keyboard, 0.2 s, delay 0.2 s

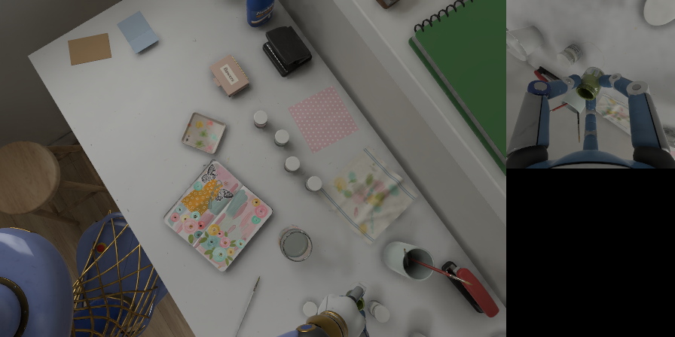R 232 667 -231, 57 82 1, -41 28 87, 32, tips 0 -25 146, 20 11 145, -20 12 145. Camera 759, 0 99 12, 100 0 0

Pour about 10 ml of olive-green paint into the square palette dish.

> a27 r21 w31 i1 j1 x15 middle -1 -1 0
